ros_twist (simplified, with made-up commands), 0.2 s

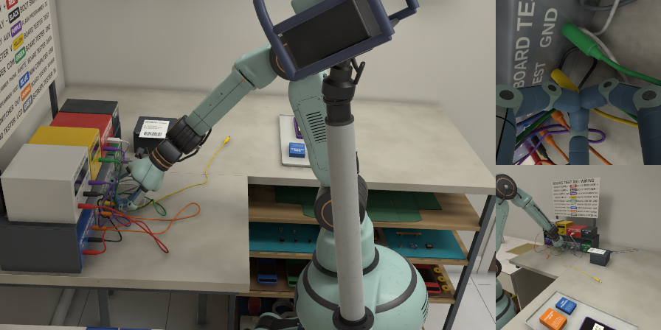R 502 118 879, 57 39 -72, -76 -8 -65, 0, tips 0 -6 131, 7 5 134, -7 5 134. Base. Camera -117 1117 1683, 24 -83 -51, -95 -31 6

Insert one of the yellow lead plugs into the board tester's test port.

twist: {linear: {x: -0.023, y: -0.009, z: -0.003}, angular: {x: 0.00, y: 0.00, z: 0.00}}
gripper: {position: 0.021}
thumb: {thumb_x: 0.000, thumb_y: 0.000, thumb_z: 0.000}
index: {index_x: 0.000, index_y: 0.000, index_z: 0.000}
middle: {middle_x: 0.000, middle_y: 0.000, middle_z: 0.000}
cmd_vel: {linear: {x: 0.000, y: 0.000}, angular: {z: 0.00}}
